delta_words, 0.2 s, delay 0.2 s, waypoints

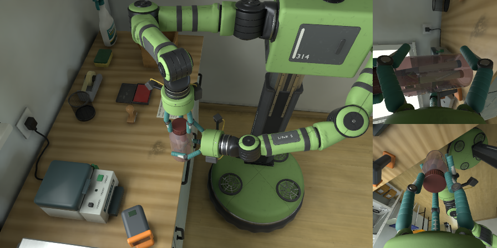R -34 689 507, 0 100 0, 9 0 100, 48. L -46 791 529, -93 21 30, 33 83 44, 102. Camera 965, -2 80 59, 100 2 0

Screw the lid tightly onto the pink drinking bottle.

R left 20 away 11 close 12 L right 22 up 1 near 11 tipaway 0
